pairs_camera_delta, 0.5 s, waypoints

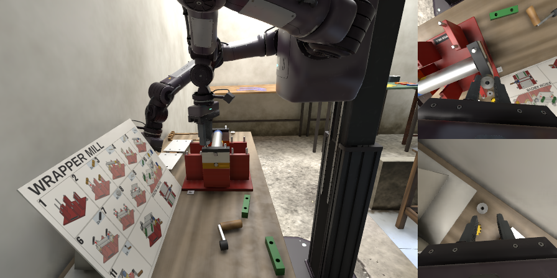R -244 104 865, -24 96 14, -59 -26 77, 38. L -10 4 744, 5 94 34, -54 31 -78, 25. Base. Camera 440, -4 -94 -34

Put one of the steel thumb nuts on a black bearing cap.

R: position x=+0 y=-1 z=+0 rotation rx=+0.4 ry=-0.5 rz=-0.5 | L: position x=+0 y=+6 z=+2 rotation rx=-0.2 ry=+0.0 rz=+0.0 grip=+14 | base forward=+0 left=+0 turn_left=+0.0
